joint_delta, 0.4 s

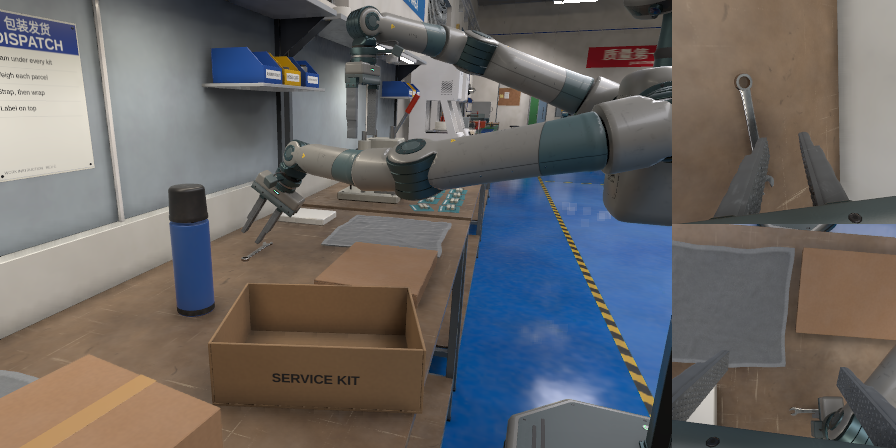R joints 114 0 -100 53 -65 97 -128, 700 33 317, 0 0 -100, 0 100 0, 128. L joints 76 10 -67 40 47 -61 -52, 956 169 50, 57 2 -82, 81 12 57, 36. Torso joints 596. Camera 283 1140 383, 39 -88 -26, -91 -41 0

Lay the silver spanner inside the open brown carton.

R500500500499500500500500 L485493499482490528500500
